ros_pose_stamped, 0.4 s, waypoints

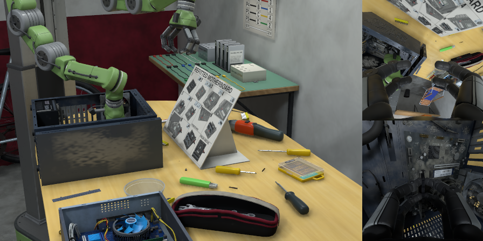R 450 -94 68, -33 21 -92, -79 47 39, 1, tips 19 -7 147, 18 10 147, -18 9 147, -18 -8 146. L 670 28 379, 1 -29 -96, 100 -1 1, 42, tips 18 30 131, 18 -29 130, -18 -29 131, -18 29 131. Base. Camera 1822 -1274 759, -62 71 -34, 76 65 -2
right_pose: {position: {x: 0.4496, y: -0.0936, z: 0.0682}, orientation: {x: 0.482, y: -0.854, z: -0.175, w: 0.094}}
right_gripper: {position: 0.0008}
right_thumb: {thumb_x: 0.0190, thumb_y: -0.0067, thumb_z: 0.1468}
right_index: {index_x: 0.0184, index_y: 0.0101, index_z: 0.1467}
right_middle: {middle_x: -0.0184, middle_y: 0.0091, middle_z: 0.1465}
right_ring: {ring_x: -0.0184, ring_y: -0.0077, ring_z: 0.1461}
left_pose: {position: {x: 0.6703, y: 0.0283, z: 0.3789}, orientation: {x: 0.702, y: 0.697, z: -0.101, w: 0.107}}
left_gripper: {position: 0.0423}
left_thumb: {thumb_x: 0.0182, thumb_y: 0.0295, thumb_z: 0.1307}
left_index: {index_x: 0.0184, index_y: -0.0288, index_z: 0.1304}
left_middle: {middle_x: -0.0184, middle_y: -0.0289, middle_z: 0.1308}
left_ring: {ring_x: -0.0184, ring_y: 0.0290, ring_z: 0.1307}
base: {forward: 0.0000, left: 0.0000, turn_left: 0.000}

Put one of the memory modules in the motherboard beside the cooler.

right_pose: {position: {x: 0.4500, y: -0.0929, z: 0.0657}, orientation: {x: 0.482, y: -0.854, z: -0.174, w: 0.092}}
right_gripper: {position: 0.0000}
right_thumb: {thumb_x: 0.0195, thumb_y: 0.0082, thumb_z: 0.1397}
right_index: {index_x: 0.0174, index_y: -0.0109, index_z: 0.1367}
right_middle: {middle_x: -0.0194, middle_y: -0.0108, middle_z: 0.1366}
right_ring: {ring_x: -0.0194, ring_y: 0.0114, ring_z: 0.1361}
left_pose: {position: {x: 0.6702, y: 0.0283, z: 0.3789}, orientation: {x: 0.702, y: 0.697, z: -0.101, w: 0.107}}
left_gripper: {position: 0.0426}
left_thumb: {thumb_x: 0.0182, thumb_y: 0.0294, thumb_z: 0.1307}
left_index: {index_x: 0.0184, index_y: -0.0289, index_z: 0.1303}
left_middle: {middle_x: -0.0184, middle_y: -0.0290, middle_z: 0.1307}
left_ring: {ring_x: -0.0184, ring_y: 0.0292, ring_z: 0.1306}
base: {forward: 0.0000, left: -0.0001, turn_left: 0.000}
